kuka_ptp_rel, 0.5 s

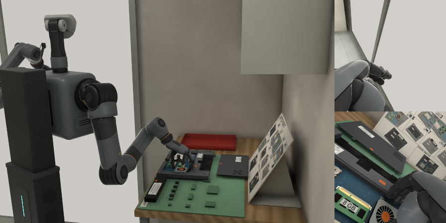R joints -6 12 -19 114 -29 -98 78, 453 -293 42, 2 -1 -100, 43 -90 2, 62, tips 17 7 124, 27 85 125, 6 86 125, -14 42 57. L joints -41 54 86 133 -104 102 -66, 310 477 411, 75 -20 -63, 12 -90 43, 96, tips 17 13 122, 29 -106 123, 6 -107 125, -18 -107 121. Torso joints 683. Base. Camera -747 -1243 666, 74 63 -23, 65 -76 -3

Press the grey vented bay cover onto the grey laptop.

R: PTP_REL {A1 0.42, A2 -0.12, A3 0.30, A4 1.07, A5 0.00, A6 -1.21, A7 -0.94}
R: GRIP(61.1)
R: SET_thumb({thumb_x 0.1, thumb_y 1.3, thumb_z 0.0})
R: SET_index({index_x 0.3, index_y -0.9, index_z 0.0})
R: SET_middle({middle_x 0.0, middle_y -1.2, middle_z -1.1})
R: SET_ring({ring_x -0.1, ring_y -1.2, ring_z 7.7})
